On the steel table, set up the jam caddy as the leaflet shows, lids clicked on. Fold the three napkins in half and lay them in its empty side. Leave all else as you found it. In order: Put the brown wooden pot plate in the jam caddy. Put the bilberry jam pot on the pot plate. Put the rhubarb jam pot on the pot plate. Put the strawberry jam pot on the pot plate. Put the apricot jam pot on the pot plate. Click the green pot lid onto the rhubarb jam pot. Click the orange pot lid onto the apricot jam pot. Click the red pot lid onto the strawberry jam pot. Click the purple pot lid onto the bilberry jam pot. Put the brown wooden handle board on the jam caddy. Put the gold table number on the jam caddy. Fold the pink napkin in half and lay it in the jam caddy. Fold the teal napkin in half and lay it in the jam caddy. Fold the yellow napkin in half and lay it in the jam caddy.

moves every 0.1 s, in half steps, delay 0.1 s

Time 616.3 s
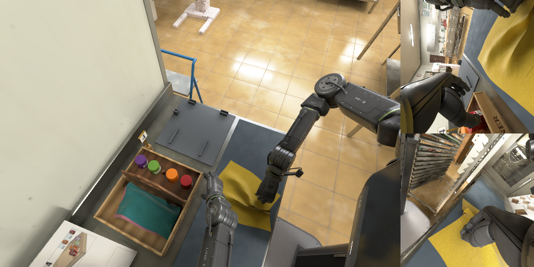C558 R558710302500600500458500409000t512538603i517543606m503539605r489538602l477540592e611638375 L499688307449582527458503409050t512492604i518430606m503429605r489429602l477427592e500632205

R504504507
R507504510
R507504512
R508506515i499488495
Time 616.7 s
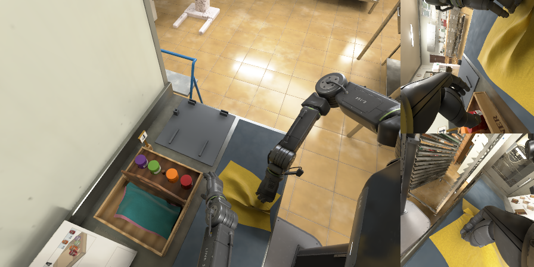C558 R558710303500600500457499409000t512539603i518545606m503539605r489538602l477540592e612637376 L499688307449582527458503409050t512492604i518430606m503429605r489429602l477427592e500632205

R508506515
R510506515
R510506515t502513494
R510506517
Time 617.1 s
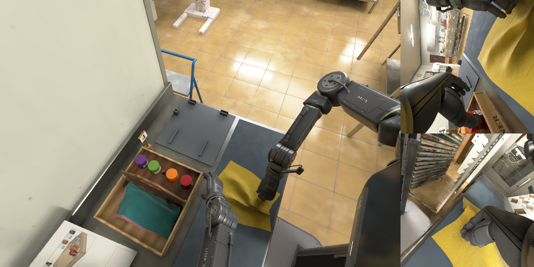C558 R559710305499600499457499410000t512540603i518546606m503539605r489538602l477540592e614636376 L499688307449582527458503409050t512492604i518430606m503429605r489429602l477427592e500632205

R508506517
R508506517
R508506515
R510506515
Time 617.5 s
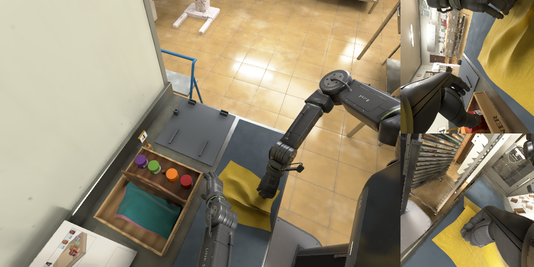C558 R560710307500600499457499410000t512541603i518546607m503539605r489538602l477540592e615635377 L499688307449582527458503409050t512492604i518430606m503429605r489429602l477427592e500632205

R510506515
R510506517
R508506517
R508506517
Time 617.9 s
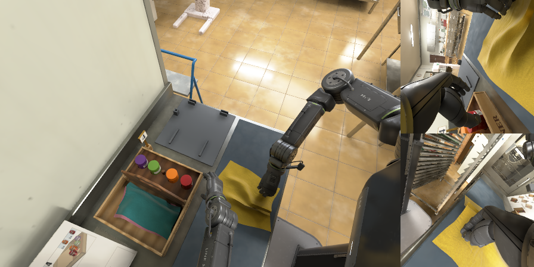C558 R560709309500600499457499410000t513541603i518546607m503539605r489538602l477540592e617634377 L499688307449582527458503409050t512492604i518430606m503429605r489429602l477427592e500632205

R508506517
R508506515
R508506515
hold
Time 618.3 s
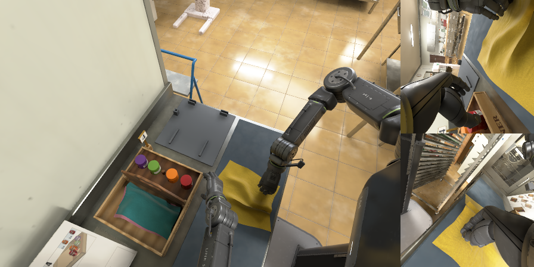C558 R561709310500600499457499409000t513542602i518547607m503539605r489538602l477540592e618634378 L499688307449582527458503409050t512492604i518430606m503429605r489429602l477427592e500632205

hold
hold
R505506506
hold
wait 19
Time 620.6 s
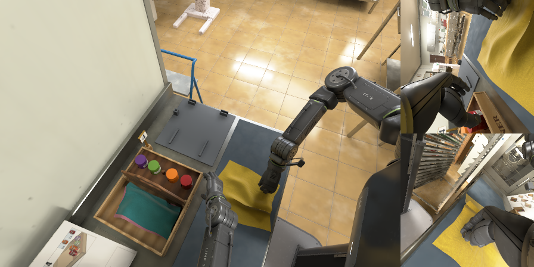C558 R561709311500600499457499410000t512542602i518546607m503539605r489538602l477540592e619633378 L499688307449582527458503409050t512492604i518430606m503429605r489429602l477427592e500632205

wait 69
R503498503
R504490501
R501476498
R498466491e494482505
R493464479502500507500t502506497i499491496m501499499r500502500l499503500
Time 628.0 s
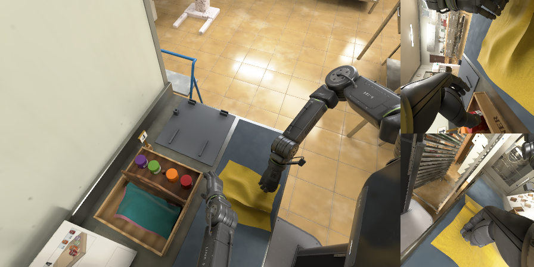C558 R562707312500600500457500410000t512542602i518545606m503539605r489538602l477540592e619632379 L499688308449582527458503409050t512492604i518430606m503429605r489429602l477427592e500632205

R489470466507500512500t501499500i500495498m500502500r500505500l498506501
R486476456508500517500t500488502i500504499m500510501r500511500l499513501
R482478453509500519500t500492502i500501500m500506501r500506500l500505500
R482482453509500519500t500487502i500506500m500510501r500508500l501507499
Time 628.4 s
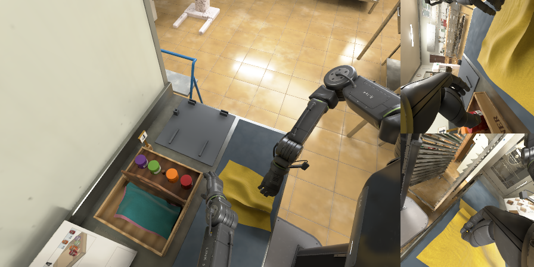C558 R559702306492600504458500409000t512534604i518547605m503546605r489547602l476549593e617633378 L499688307449582527458503409050t512492604i518430606m503429605r489429602l477427592e500631205

R480486453509500519500t500495500i500502500m500503500r500502500l501502499
R480494453508500521500t500493500i500506499m500506499r500507500l500506500
R481502451508500521500t500499500i500501500m500502500r500502500l500502500
R481508451508500521500t500495500i500505500m500505500r500505500l500505500
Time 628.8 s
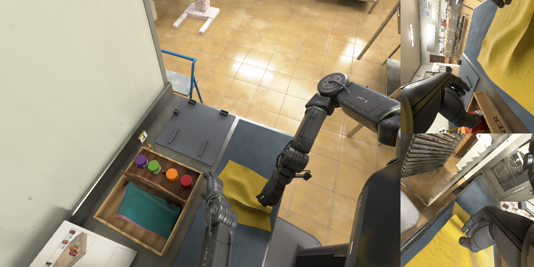C558 R555701298480598509458500409012t512527604i518552605m503551605r489552602l476553592e613640375 L499688307449582527458503409050t512492604i518430606m503429605r489429602l477427592e500631205

R482510453509500519500t500497500i500503500
R484512460508500517500t500496500i500504500m500504500r500504500l501504500
R490514470506500514500
R495516482
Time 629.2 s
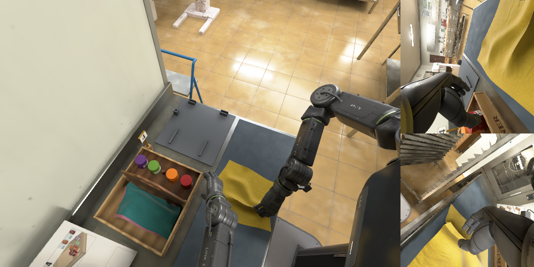C558 R551703291471595514458500409019t512524604i518555605m503555605r489556602l477557592e610648370 L499688307449582527458503409050t512492604i518430606m503429605r489429602l477427592e500631205

R498514491
R501510496
hold
hold
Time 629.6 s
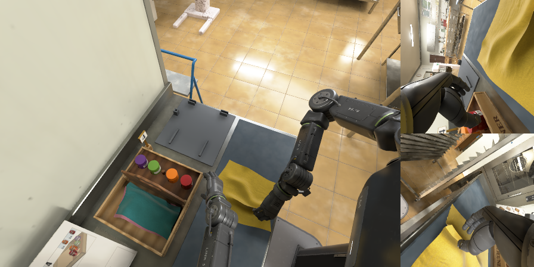C558 R551705290469594514458500409020t512523604i518556606m503556605r489556602l477557592e610650369 L499688307449582527458503409050t512492604i518430606m503429605r489429602l477427592e500631205

hold
R502504499
R502508499
R502510499
R502512501
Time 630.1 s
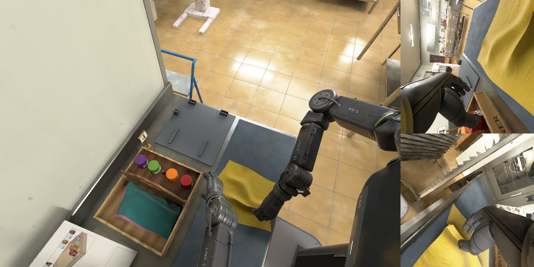C558 R551706290469594514458500409020t512523604i518556606m503556605r489556602l477557592e610650368 L499688307449582527458503409050t512492604i518430606m503429605r489429602l477427592e500632205

R502512501
R502512499
R501510498
R501510498
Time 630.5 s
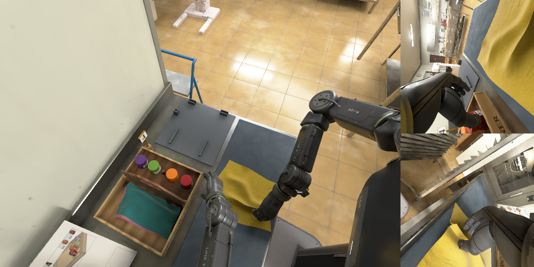C558 R551708290469594514458500409020t512523604i518556606m503556605r489556602l477557592e610651368 L499688307449582527458503409050t512492604i518430606m503429605r489429602l477427592e500632205

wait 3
R502500499
hold
hold
Rt500501500i500498500r500495500l500496500
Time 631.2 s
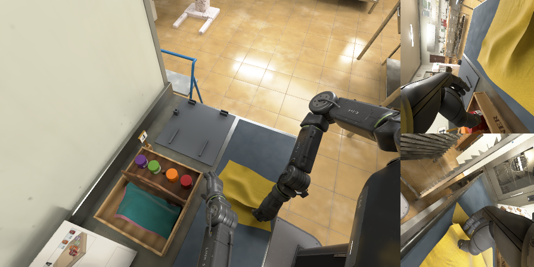C558 R551709290469594514458500409020t512523604i518556606m503556605r489556602l477557592e610651368 L499688307449582527458503409050t512492604i518430606m503429605r489429602l477427592e500632205

Rt501506499i500496499m500498500r500494500l500494500
Rt500502500i500497500r500498500l500498500
Rt500504499i500497499r500497500l500497500
Rt501509498i499495499m500497499r500497500l500497500
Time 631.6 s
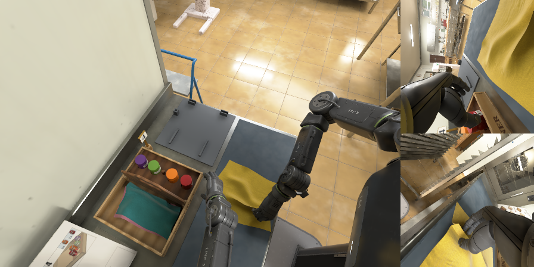C558 R551709290469594514458500409014t513526604i518552605m503554605r489552602l477553592e610651368 L499688307449582527458503409050t512492604i518430606m503429605r489429602l477427592e500632205

Rt500501500i500499500m500499500r500499500l500499500
Rt500503499i500498499m500498499r501497500l500498500
Rt499499502i500498501m500496501r500495500l500495500
Rr500494500
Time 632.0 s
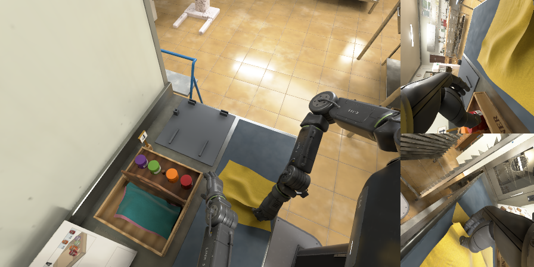C558 R551709290469594514458500409007t513531603i518549604m503552605r489548603l477550592e610651368 L499688307449582527458503409050t512492604i518430606m503429605r489429602l477427592e500632205

Rt500501501i500498501m500496500r500494500l500494500
Rt500504500i500495500m500494500r500494500l500494500
Rt500505500i500494500m500494500r500494500l500494500
Rt500505500i500494500m500495500
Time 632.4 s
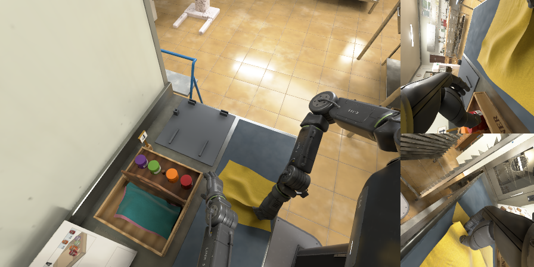C558 R551709290469594514458500409002t513532605i518546606m503546606r489542603l476543592e610651368 L499688307449582527458503409050t512492604i518430606m503429605r489429602l477427592e500632205

Rt500505500i500493498m500494499
Rt500507499m500494499
Ri500495498m500496499
Rt501512496i499493498m501497498
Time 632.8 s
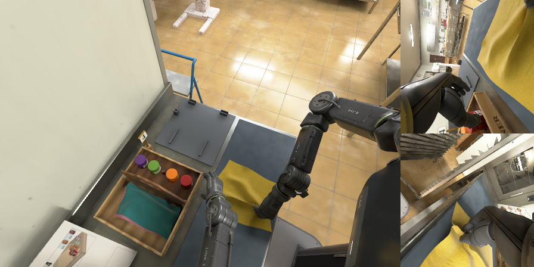C558 R551709290469594514458500409000t512533606i518544606m503543606r489538603l477540592e610651368 L499688307449582527458503409050t512492604i518430606m503429605r489429602l477427592e500632205

Rt502519493i498490496m501495497
Rt502523490i498487495m501494496
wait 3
Rt502522491m501493497
hold
hold
R502496499
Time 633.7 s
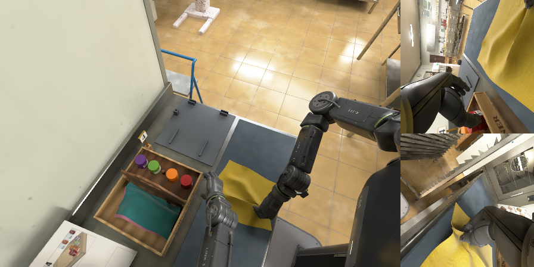C558 R551709290469594514458500409000t513534605i519544606m503542606r489538603l477540592e610651368 L499688307449582527458503409050t512492604i518430606m503429605r489429602l477427592e500632205

R502492499t502523491
R502488499
R502484499501500502500i497487494
R502482499
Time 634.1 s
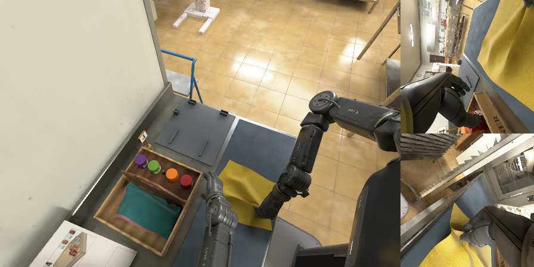C558 R551707290469594515458500409000t513535605i519544606m503542606r489538603l477540592e610651368 L499688307449582527458503409050t512492604i518430606m503429605r489429602l477427592e500632205

R502480499501500504500i498486494
R503478497e494492505
R503478497501500504500i498485494e494492505
R503478497503500503500
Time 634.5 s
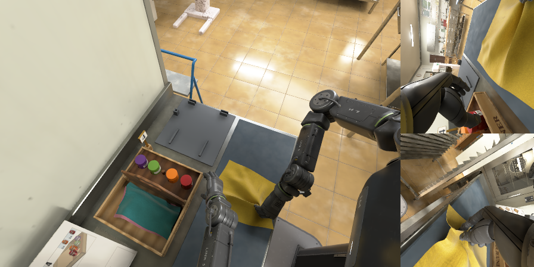C558 R551704290467593515458499409000t514536605i524544606m503542606r489538603l477540592e611650368 L499688307449582527458503409050t512492604i518430606m503429605r489429602l477427592e500632205

R505478497
R502480499501500502500
R502482499
R502488499501500502500
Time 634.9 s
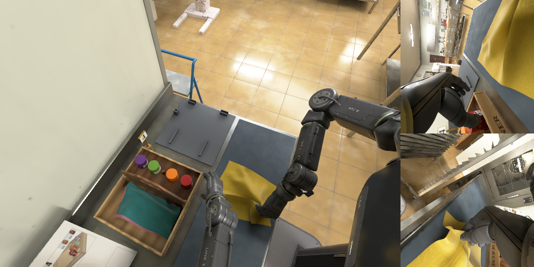C558 R551700290465592516458500409000t513537605i518546607m502542606r489538603l477540592e610649369 L499688307449582527458503409050t512492604i518430606m503429605r489429602l477427592e500632205

R502490499
hold
hold
hold
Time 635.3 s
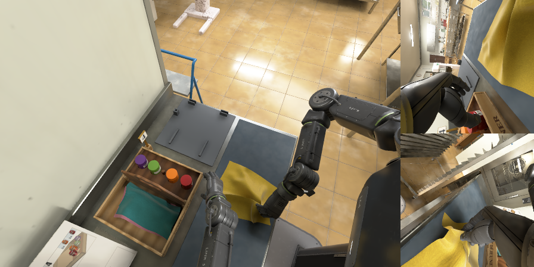C558 R551699290465592517458500409000t513537605i518546607m502542606r489538603l477540592e610649369 L499688307449582527458503409050t512492604i518430606m503429605r489429602l477427592e500632205

hold
L507502498m501500500l500501500
L513506498502498501500t500499500i500502500m501502500r500501500l500502500
L521510498502496499500t501494500
L530514498502496499500t500497500m500502500r500502500l500501500
L534516499502494499500t500496500r500502500l500501500
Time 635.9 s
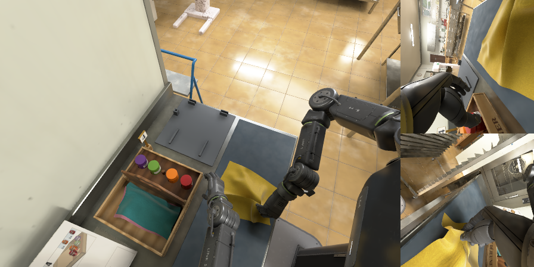C558 R551699290465592516458500409000t513537605i518546607m502542606r489538603l477540592e610649369 L501690307449582527459504409047t512490604i518431606m504431605r489430602l477429592e500633204

L537520500504494499500t500492499i499505499m500503499r500503500l500503500
L538522498505494497500t500499500i500501500m500501500
L538522498505494497500t500494500i500504500m500503500r500503500l500503500
L538522497505494497500t500502500i500501500l500501500
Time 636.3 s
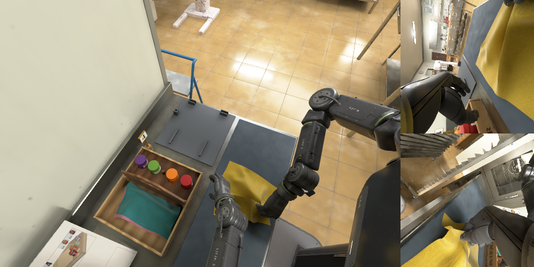C558 R551699290465592516458500409000t513537605i518546607m502542606r489538603l477540592e610649369 L507693307449582527462507408038t513484604i518434605m504433605r489433602l477432592e503641204

L538522498504494499500t500497500i500503500m500501500r500503500l500502500
L538522498504494499500t501492499i500506499m500502500
L538524498504494499500t500500501i500502500m500503500r500502500l500502500
L534526497t500498500i500502500m500502500
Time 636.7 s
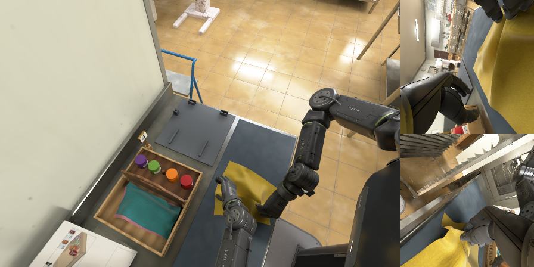C558 R551699290465592516458500409000t513537605i518546607m502542606r489538603l477540592e610649369 L513697307449582527466509407030t513480604i518438605m504435605r490436602l477434592e507648204

L528530496t499504500i500499500m500502500r500501500l500502500
L523534494t500503500r500501500
L520538495
L516536496
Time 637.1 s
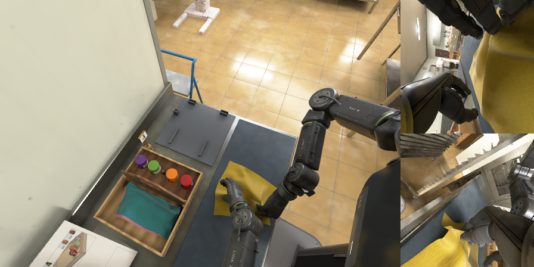C558 R551699290465592516458500409000t513537605i518546607m502542606r489538603l477540592e610649369 L518703306448581527467510406032t513483604i518438605m504438605r490437602l476436592e510653204

L511530497
L505522497
L503516497
hold
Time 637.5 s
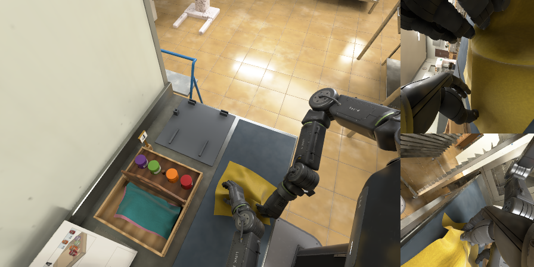C558 R551699290465592516458500409000t513537605i518546607m502542606r489538603l477540592e610649369 L519707306448581527467510406033t513484604i518438605m504438605r490437602l476436592e512655204

L502504499
hold
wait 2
Lt500499500i500501500m500501500r500504500l500504500
Lt500495499i500502500r500506500l500505500
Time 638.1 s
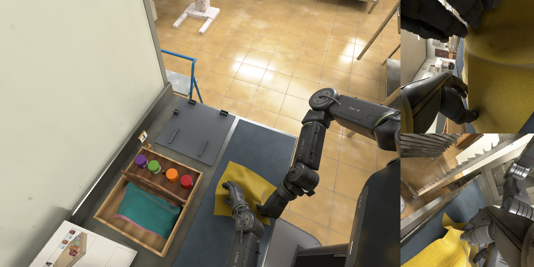C558 R551699290465592516458500409000t513537605i518546607m502542606r489538603l477540592e610649369 L519709306449581527467510406033t513484604i518438605m504438605r490437602l476436592e512656204

Lt500498500i500501500m500502500r500502500l500501500
Lt500497500m500501500r500503500l500503500
Lt500492499i500504500m500502500r500502500
Lt500501500i500500501m499500500r500501500l501501500
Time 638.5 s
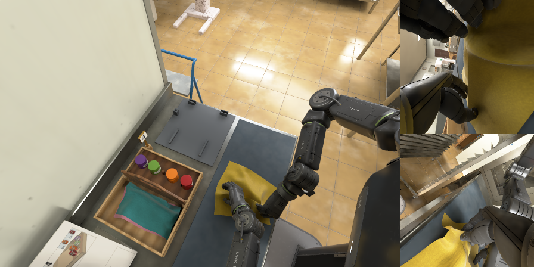C558 R551699290465592516458500409000t513537605i518546607m502542606r489538603l477540592e610649369 L519709306449581527467510406028t513480604i518439605m504439605r490442602l476440592e512656204

Lt500494499i500504500m500502500r500503500l501502500
Lt500503501i500501500r500498500l500498500
Lt500499501i500504500m500504500r500501500l500501500
Lt500498500i500503500m500501500r500503500l500504500
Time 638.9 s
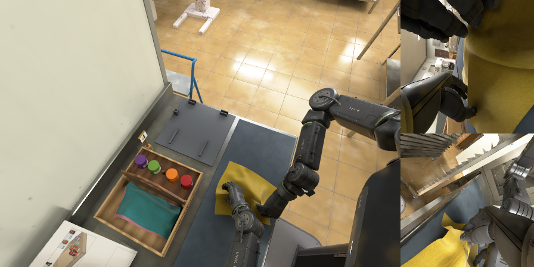C558 R551699290465592516458500409000t513537605i518546607m502542606r489538603l477540592e610649369 L519709306449581527467510406023t513477604i518443605m504441605r490443602l477441592e512656204

Lt500499500i500502500m500501500r500501500l500501500
Lt500496499i500502499m500501500r500504500l500504500
Lt501491498i500504499m500503500r500504500l500504500
Lt500498500i500502500m500504500r500502500l500502500
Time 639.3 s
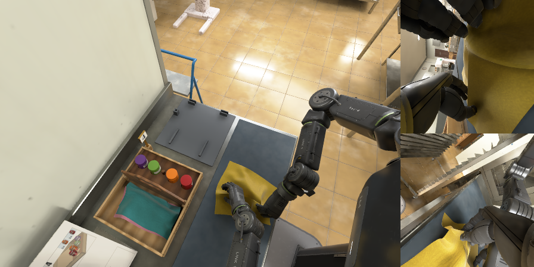C558 R551699290465592516458500409000t513537605i518546607m502542606r489538603l477540592e610649369 L519709306449581527467510406016t513474604i518446605m503444605r490447602l477445592e512656204

Lt500498500i500502500m500501500r500502500l500502500
Lt500493498i500505499m500502499r500502500l500502500
Lt501485495i499509498m500504499r500503500l500503500
Lm500504499
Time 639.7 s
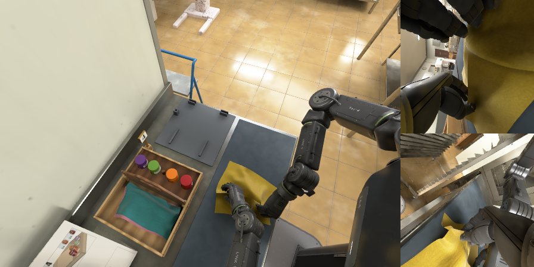C558 R551699290465592516458500409000t513536605i518546607m502542606r489538603l477540592e610649369 L519709306449581527467510406004t513466602i518452604m504447604r490450602l477448592e512656204

Li500505498m500503499r500502500l500502500
Lt501492497i500506498m500503499r500503500l500503500
hold
hold
